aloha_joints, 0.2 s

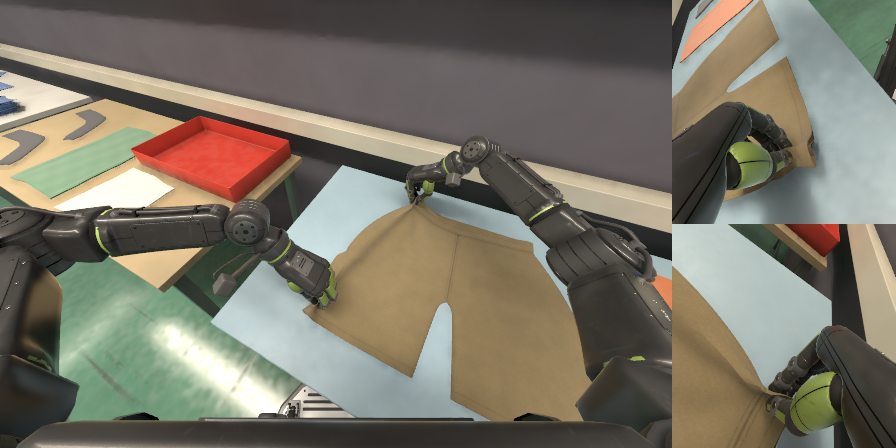R joints 67 38 -58 62 89 -66 -40, 621 -241 899, 1 0 -100, 59 80 1, 0, tips 16 31 124, 21 46 124, 4 46 125, -12 47 122, -27 48 109. L joints 81 45 -94 124 100 -54 -39, 301 55 899, 1 1 -100, 35 94 1, 0, tips 16 -57 121, 20 -71 125, 4 -70 125, -13 -64 121, -28 -68 109. Torso joints 409. Base. Head 0 49. Camera 102 -1 1375, 66 0 -75, 0 -100 0
[1.408, 0.784, -1.644, 2.158, 1.753, -0.950, -0.685, 0.00, 0.016, -0.057, 0.121, 0.020, -0.071, 0.125, 0.004, -0.070, 0.125, -0.013, -0.064, 0.121, -0.028, -0.068, 0.109, 1.163, 0.667, -1.008, 1.077, 1.553, -1.150, -0.706, 0.00, 0.016, 0.031, 0.124, 0.021, 0.046, 0.124, 0.004, 0.046, 0.125, -0.012, 0.047, 0.122, -0.027, 0.048, 0.109, 0.409, 0.000, 0.000, 0.000, 0.001, 0.850]

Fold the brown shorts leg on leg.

[1.440, 0.761, -1.639, 2.182, 1.732, -0.965, -0.621, 0.00, 0.021, -0.086, 0.101, 0.020, -0.049, 0.119, 0.005, -0.059, 0.122, -0.013, -0.066, 0.122, -0.028, -0.068, 0.109, 1.152, 0.695, -0.989, 1.109, 1.568, -1.144, -0.709, 0.00, 0.020, 0.070, 0.104, 0.018, 0.025, 0.113, 0.005, 0.035, 0.119, -0.012, 0.047, 0.122, -0.028, 0.049, 0.109, 0.409, 0.000, 0.000, 0.000, 0.003, 0.850]
